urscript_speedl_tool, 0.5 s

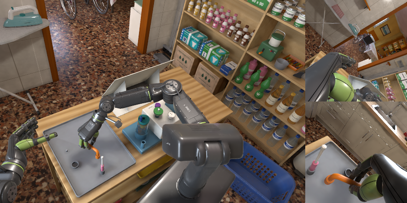R -156 941 596, -4 100 -3, -67 -4 -74, 8, tips 14 34 124, 24 56 126, 6 58 125, -10 42 56, -22 42 51. L -262 628 447, 60 0 80, 78 -25 -58, 96, tips 15 12 123, 21 -106 124, 4 -106 125, -13 -107 122, -28 -104 102. Base. Camera 1060, 11 71 70, 99 -15 0

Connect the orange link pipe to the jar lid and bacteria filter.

speedl(in_tool([0.019, -0.071, -0.100, -0.17, -0.43, 0.47]), a=5) # right
rq_move(255) # right
set_thumb([0.000, 0.000, 0.000]) # right
set_index([0.000, 0.000, 0.000]) # right
set_middle([0.000, 0.000, 0.000]) # right
set_ring([0.000, 0.000, 0.000]) # right
set_little([0.000, 0.000, 0.000]) # right
speedl(in_tool([0.000, 0.001, 0.001, 0.00, 0.00, 0.00]), a=5) # left
rq_move(0) # left
set_thumb([0.000, 0.000, 0.000]) # left
set_index([0.000, 0.000, 0.000]) # left
set_middle([0.000, 0.000, 0.000]) # left
set_ring([0.000, 0.000, 0.000]) # left
set_little([0.000, 0.000, 0.000]) # left
set_base([0.000, 0.000, 0.000])
